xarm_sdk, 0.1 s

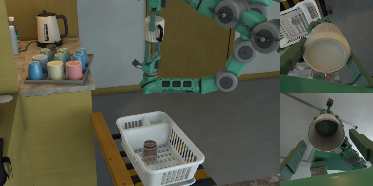R 414 -360 1093, -3 17 98, 57 81 -12, 104. L 412 -345 1175, 3 -17 -98, -40 -91 15, 87. Base. Camera 717 1176 1544, -14 -90 -42, -99 15 0
right.set_servo_cartesian([413.7, -359.7, 1092.8, -7.2, -7.4, -34.4])
right.set_gripper_position(850)
left.set_servo_cartesian([412.3, -345.3, 1174.6, 171.6, -5.4, -22.9])
left.set_gripper_position(707)
base.move(0.0, 0.0, 0.0)

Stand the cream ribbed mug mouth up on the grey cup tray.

right.set_servo_cartesian([412.8, -354.4, 1127.7, -7.2, -7.3, -34.4])
left.set_servo_cartesian([412.2, -345.2, 1175.6, 171.6, -5.4, -22.9])
left.set_gripper_position(572)
base.move(-0.1, 0.2, 0.0)
